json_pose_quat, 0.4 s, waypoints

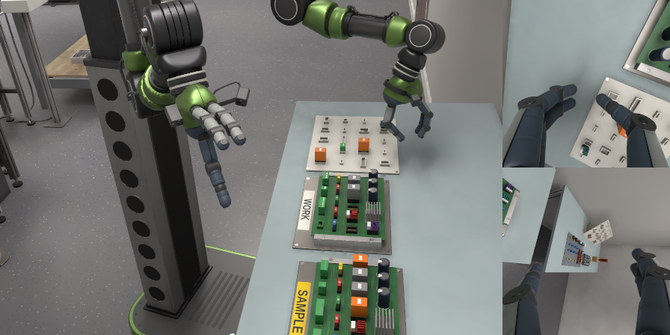R 460 -582 373, 67 -62 -41, 30 -28 91, 126, tips 0 -75 146, 12 74 147, -12 74 147. L 619 65 101, 23 1 -97, -86 -47 -20, 28, tips 0 23 145, 12 -22 146, -12 -22 147. Base. Camera 775 -1138 787, -37 75 -54, 91 40 -8
{"right": {"position": [0.460, -0.582, 0.373], "rotation": [0.498, 0.770, 0.334, 0.217], "gripper": 0.126, "thumb": [0.000, -0.075, 0.146], "index": [0.012, 0.074, 0.147], "middle": [-0.012, 0.074, 0.147]}, "left": {"position": [0.619, 0.065, 0.101], "rotation": [0.062, -0.852, 0.511, -0.097], "gripper": 0.028, "thumb": [0.000, 0.023, 0.145], "index": [0.012, -0.022, 0.146], "middle": [-0.012, -0.022, 0.147]}, "base": [0.000, 0.000, 0.000]}

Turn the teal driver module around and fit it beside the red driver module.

{"right": {"position": [0.460, -0.583, 0.373]}, "left": {"position": [0.573, 0.106, 0.098], "rotation": [0.029, -0.931, 0.363, 0.021]}, "base": [0.000, 0.001, 0.000]}
